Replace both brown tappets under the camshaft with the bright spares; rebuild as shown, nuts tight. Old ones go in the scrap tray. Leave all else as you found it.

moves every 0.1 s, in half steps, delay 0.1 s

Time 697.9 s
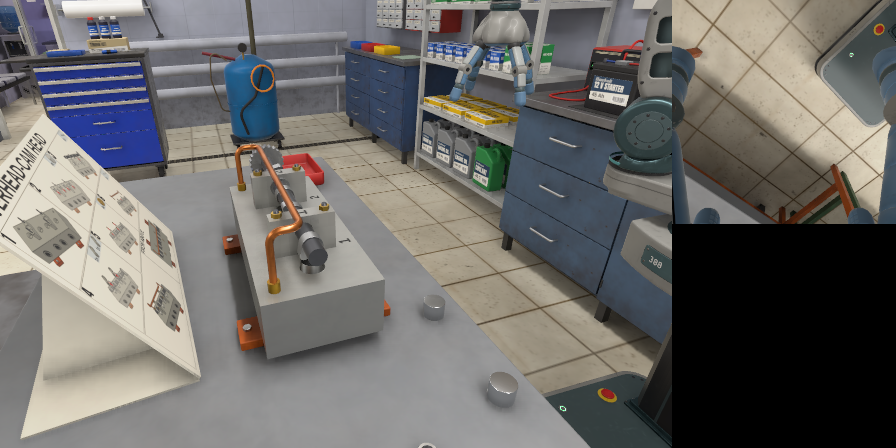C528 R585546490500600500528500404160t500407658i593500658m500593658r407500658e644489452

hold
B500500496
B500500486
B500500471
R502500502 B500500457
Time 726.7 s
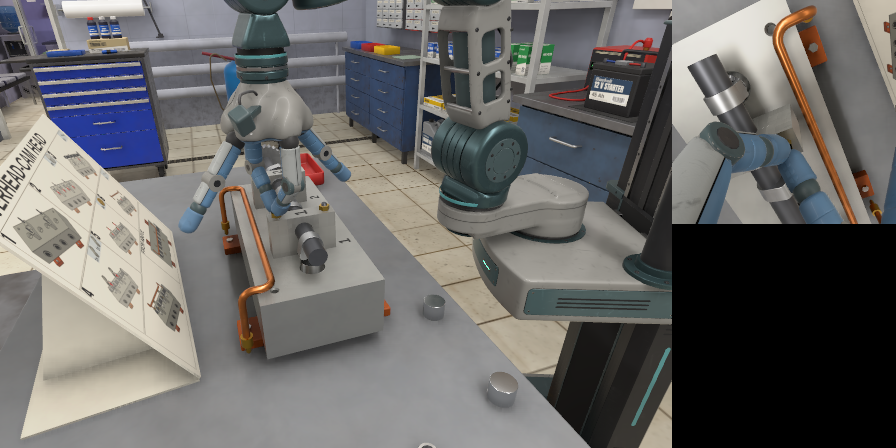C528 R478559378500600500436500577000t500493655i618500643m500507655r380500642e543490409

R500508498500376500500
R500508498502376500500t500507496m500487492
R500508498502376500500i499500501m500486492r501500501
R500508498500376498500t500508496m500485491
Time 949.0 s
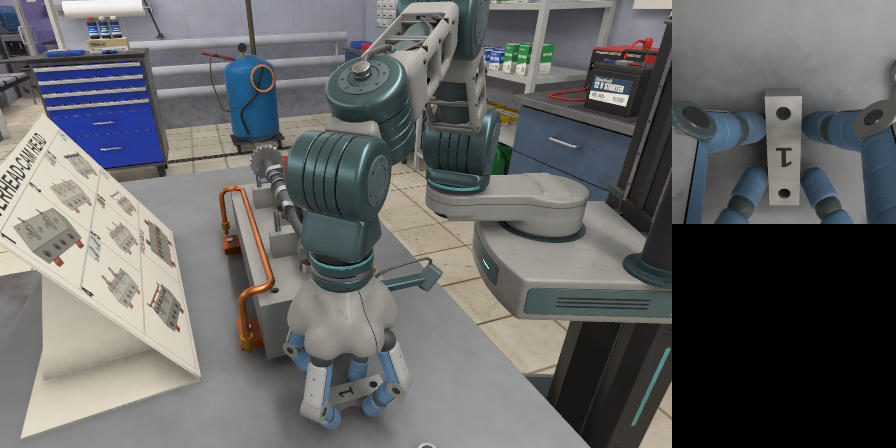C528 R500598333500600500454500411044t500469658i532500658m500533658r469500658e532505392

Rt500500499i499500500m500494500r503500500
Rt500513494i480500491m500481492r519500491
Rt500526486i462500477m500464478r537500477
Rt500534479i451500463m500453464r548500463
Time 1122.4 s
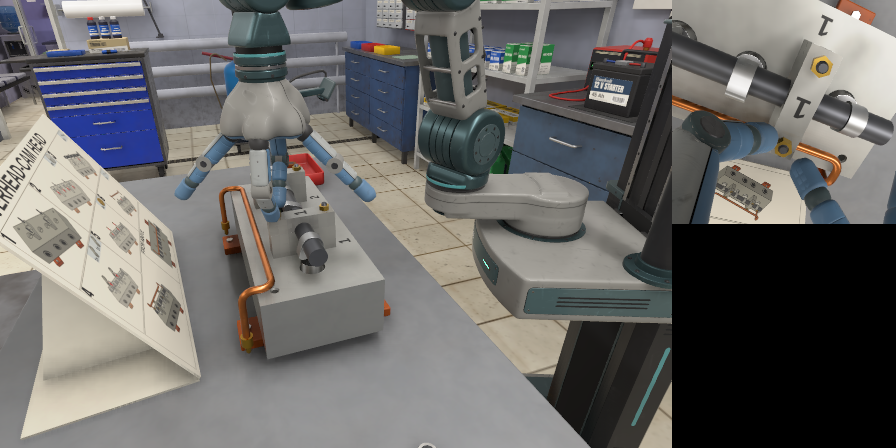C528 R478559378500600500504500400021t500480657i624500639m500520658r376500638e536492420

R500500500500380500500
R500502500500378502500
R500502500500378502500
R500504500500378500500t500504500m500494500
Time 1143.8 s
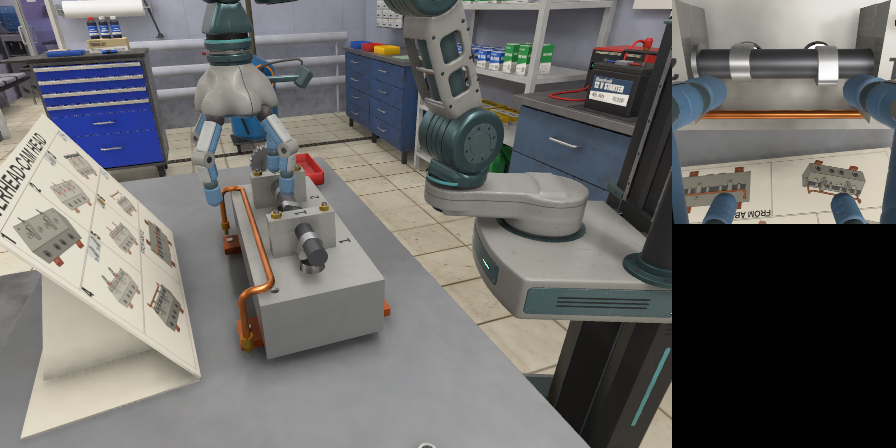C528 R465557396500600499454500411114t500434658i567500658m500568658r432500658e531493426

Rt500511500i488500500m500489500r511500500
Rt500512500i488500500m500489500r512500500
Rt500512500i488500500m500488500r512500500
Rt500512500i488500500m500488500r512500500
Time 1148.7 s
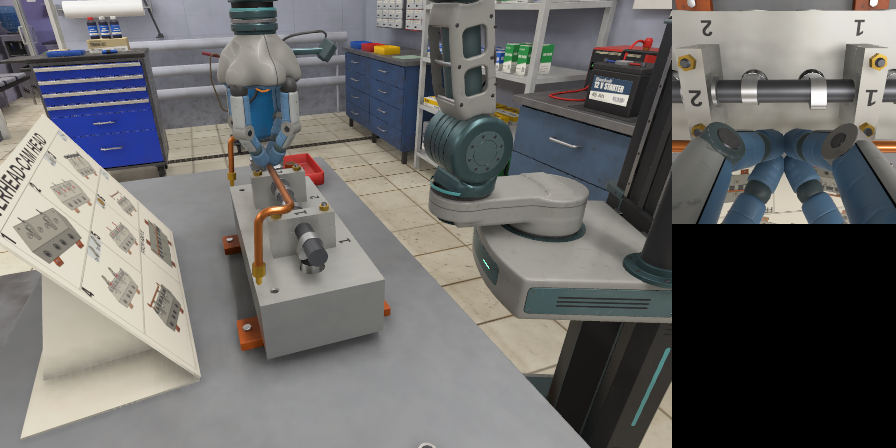C528 R474548399500600500454499411004t500489658i511500659m500512659r488500658e542490420

hold
hold
hold
hold
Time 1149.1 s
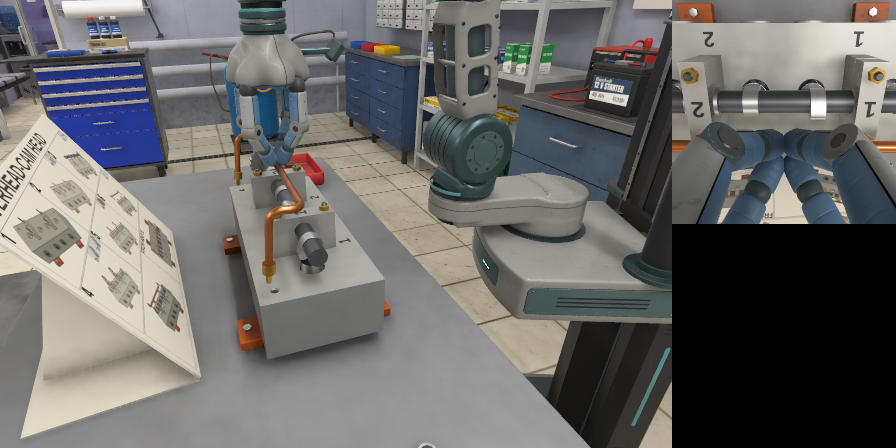C528 R476548399500600500455500411004t500489658i511500659m500512659r488500658e545489421

R506504504
R510510505
R508506504500498500500
hold
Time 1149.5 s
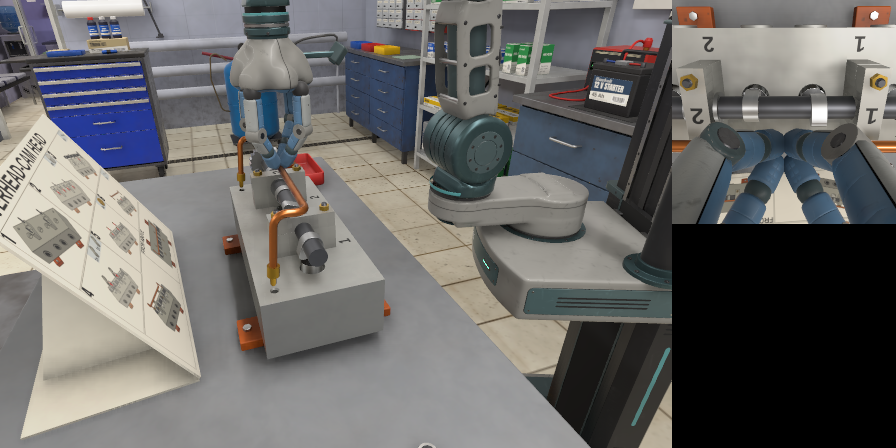C528 R477550400500600500455500411004t500489658i511500659m500512659r488500658e546489422

R500500500
hold
hold
hold
R500502500
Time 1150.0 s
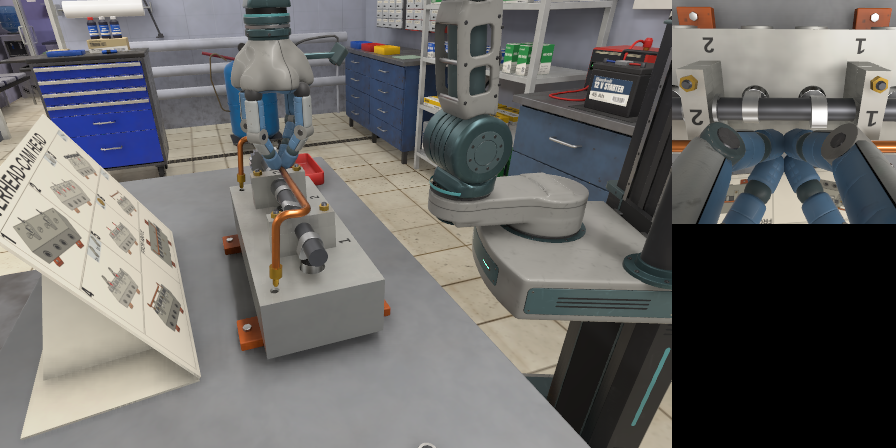C528 R477550400500600500455500411004t500489658i511500659m500512659r488500658e546489422

R500506500
R500508500
R502508502
R502508502
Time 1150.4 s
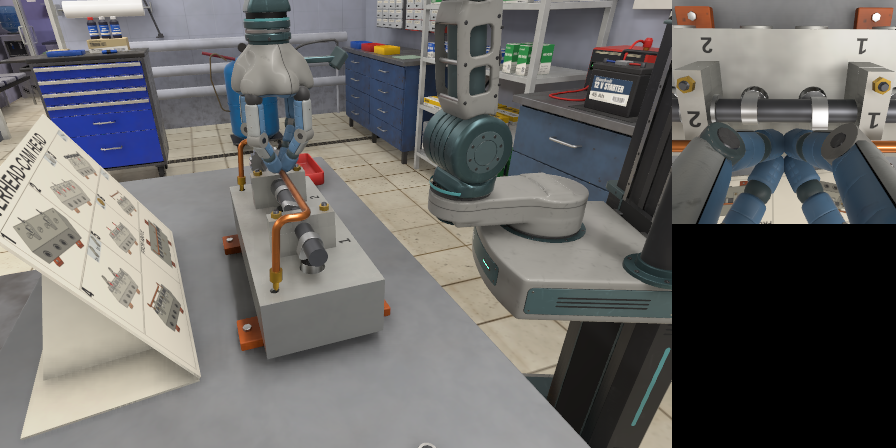C528 R477551400500600500455500411004t500489658i511500659m500512659r488500658e546489422

R500508500
R500510500
R500508500
hold
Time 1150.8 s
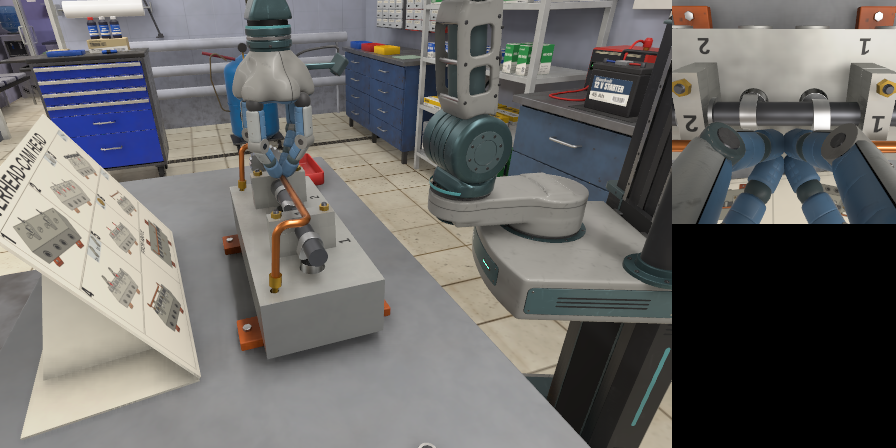C528 R477553400500600500455500411004t500489658i511500659m500512659r488500658e546489422

R500498500500500500500
R504500502
hold
hold
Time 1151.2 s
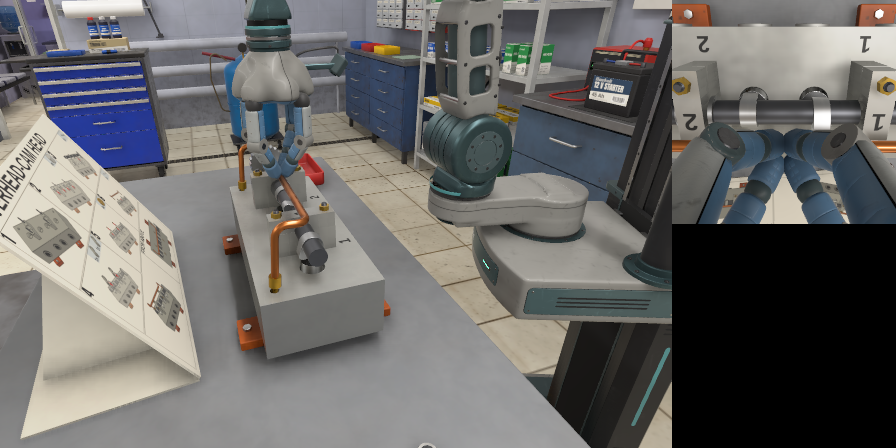C528 R477553400500600500455499411004t500489658i511500659m500512659r488500658e546489422

hold
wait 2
R498500500
R496500498
R494500498
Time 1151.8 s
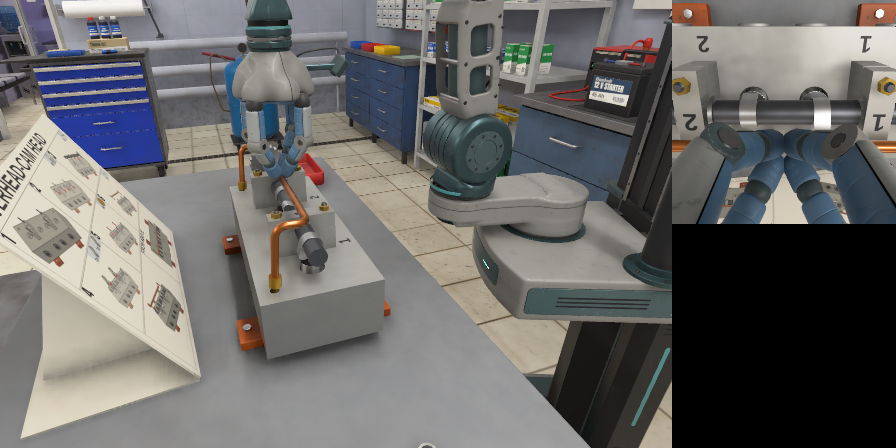C528 R477553400499600499455499411004t500489658i511500659m500512659r488500658e546489422

R494502498
R492502496
R492502496
R494504498
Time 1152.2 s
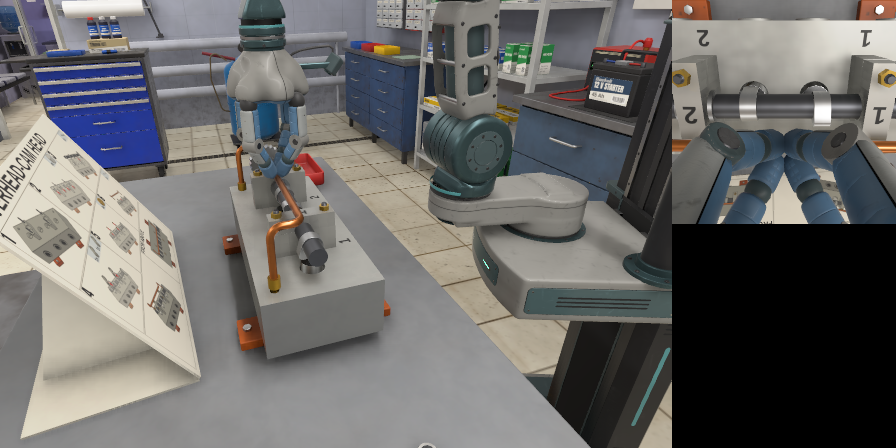C528 R475553399500600500455500411004t500489658i511500659m500512659r488500658e544489422

R498506498
R498510500
R498512500
R498516500
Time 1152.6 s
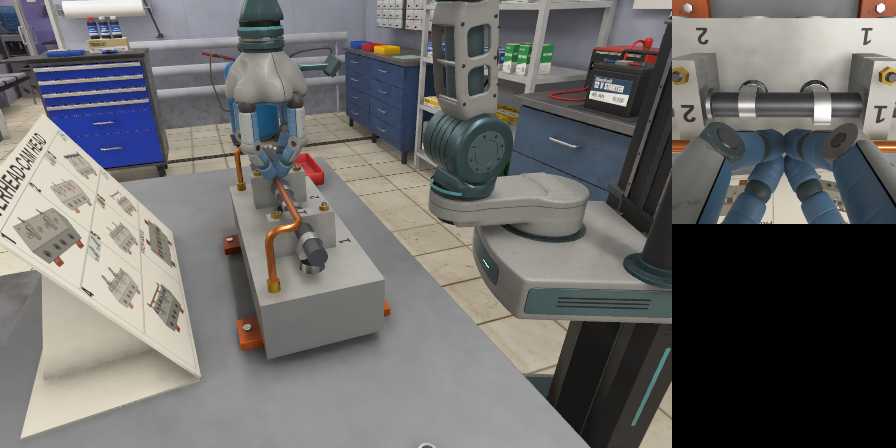C528 R475553399500600500455500411004t500489658i511500659m500512659r488500658e544489421

R498520500
R498522500
R498500500500500500500
hold
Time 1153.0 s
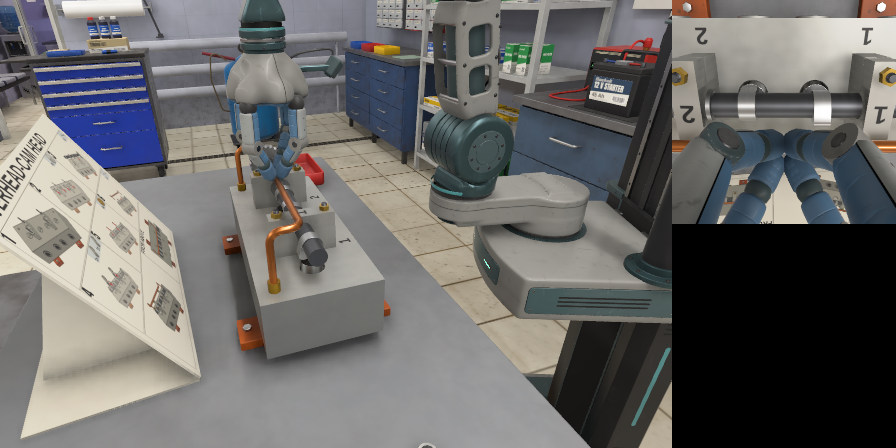C528 R475554399499600500455500411004t500489658i511500659m500512659r488500658e544489421

hold
hold
hold
hold
R498500502498500500500
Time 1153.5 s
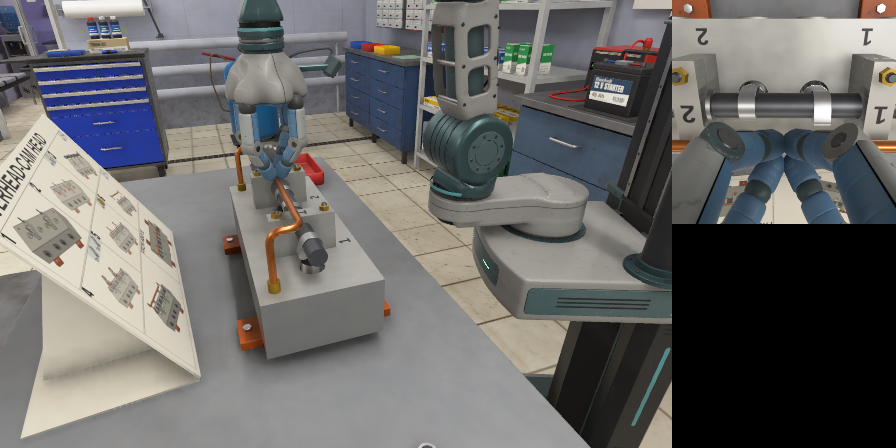C528 R475554399500600501455501411004t500489658i511500659m500512659r488500658e544489421

R498498502
hold
R498496500
hold
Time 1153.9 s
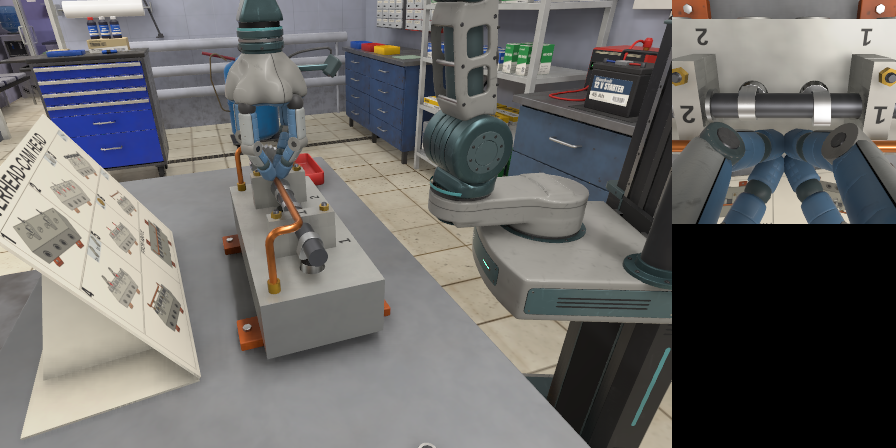C528 R475554399500600500455501411004t500489658i511500659m500512659r488500658e544489421

hold
R500498500500500500500
hold
hold
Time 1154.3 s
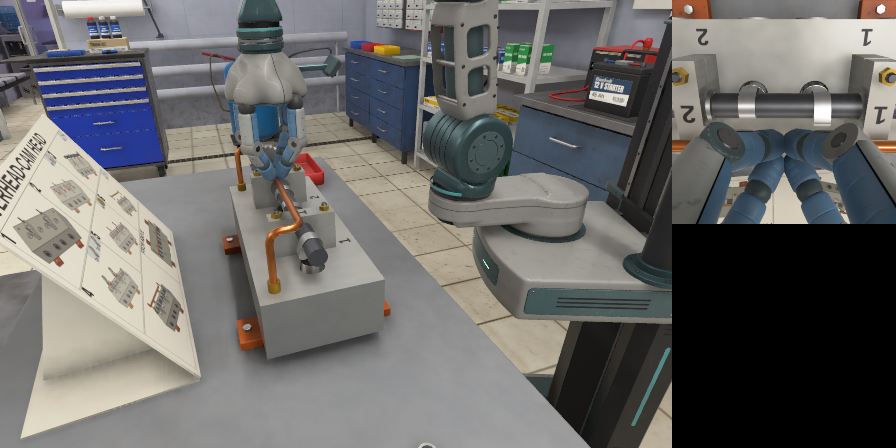C528 R475554399501600501455501411004t500489658i511500659m500512659r488500658e543489421

hold
R500500502t500533475i456500459m500454457r546500459
Rt500518486i472500476m500470476r529500477
Rt500496496i500500493m500499493r501500494
Rt500484500i515500499m500515499r485500499
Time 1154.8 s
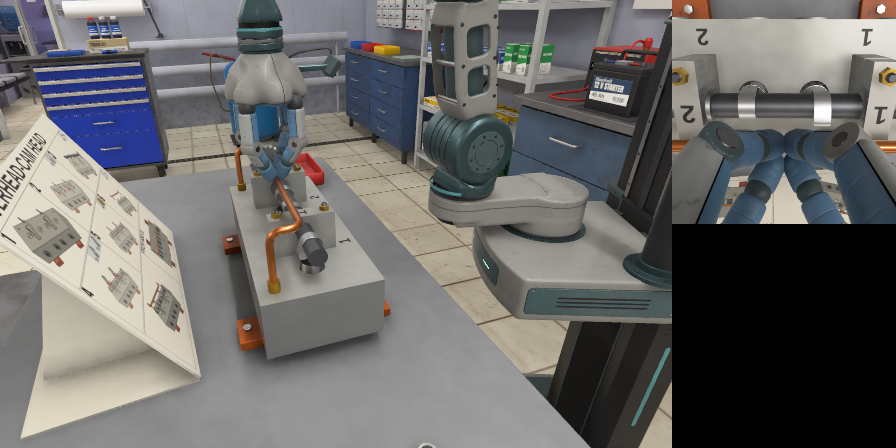C528 R475554399500600501455501411004t500489658i511500659m500512659r488500658e543489421

Rt500482501i518500500m500517499r483500500
Rt500487502m500516502
Ri507500501m500506501r494500501
Rt500500501i501500501
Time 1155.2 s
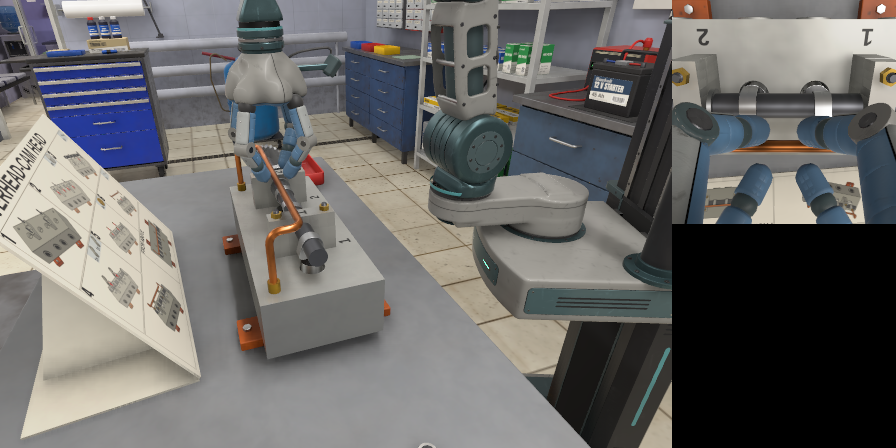C528 R475553399500600501455501411035t500472657i527500657m500527657r473500657e544489421

R500494500t500490500i510500500m500510500r490500500
R502476500t500478500i522500500m500522500r478500500
R508466504498500500500t500470500i530500500m500530500r470500500
R520470507
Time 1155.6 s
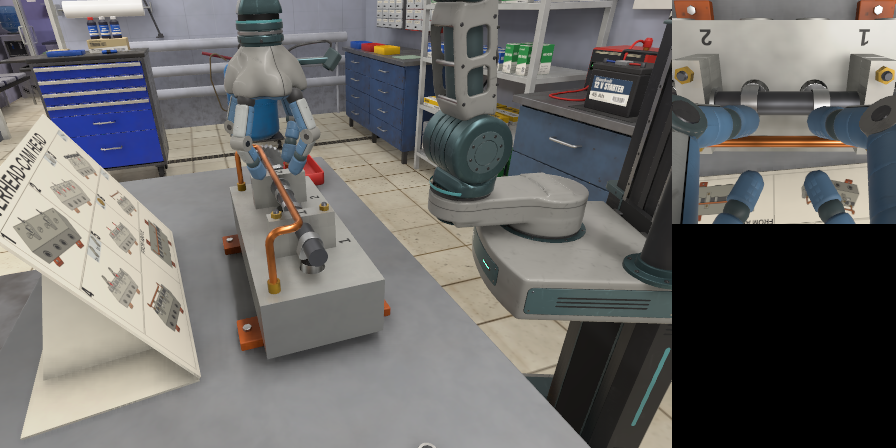C528 R475550399500600500455500411065t500457658i542500658m500541658r459500657e544489421

R533478512r486500500
R545482515500500500500
R551486515
R545488513
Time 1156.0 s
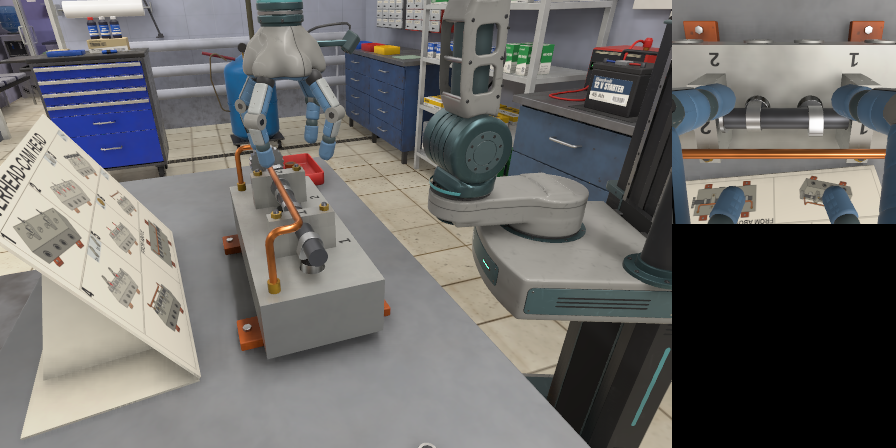C528 R483546402500600500455500411100t500440658i559500658m500559657r441500657e550489424

R533492510m500501500
R516496507
hold
hold
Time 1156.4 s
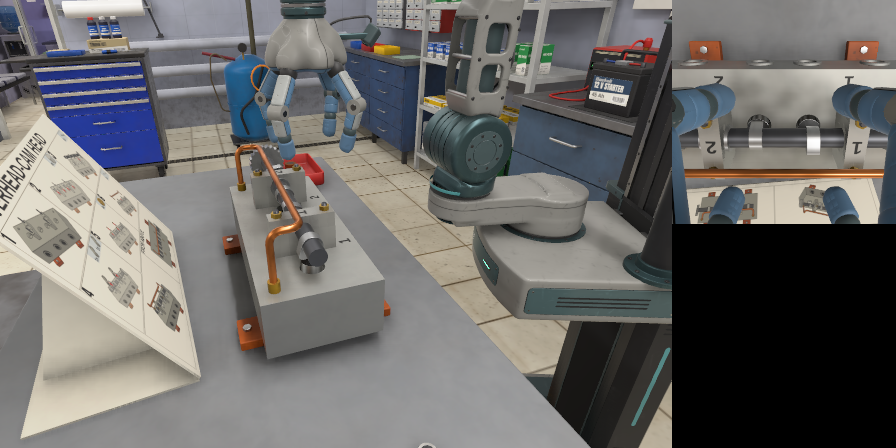C528 R489544404500600500455500411100t500440658i559500658m500559657r440500658e557489426

hold
hold
hold
hold
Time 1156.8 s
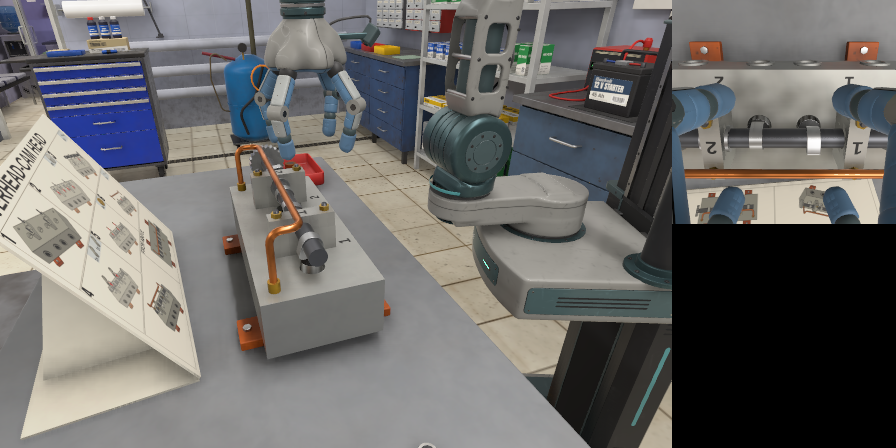C528 R489544404500600500455500411100t500440658i559500658m500559657r440500658e557489426

hold
hold
hold
hold
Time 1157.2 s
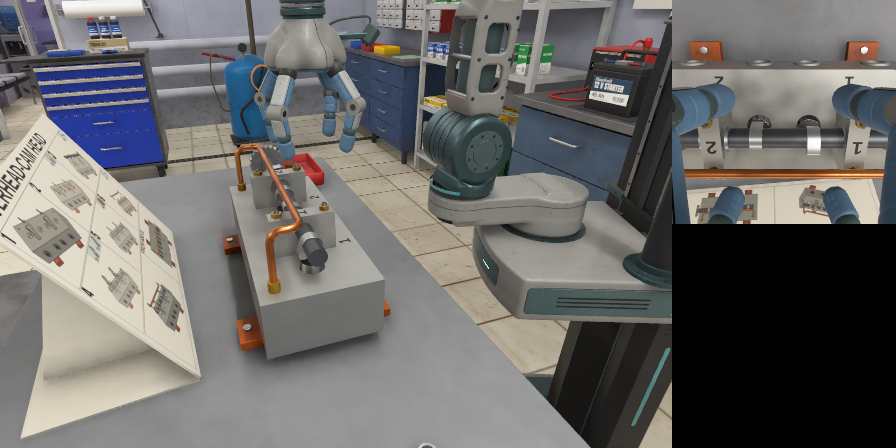C528 R489544404500600500455500411100t500440658i559500658m500559657r440500658e557489426

done
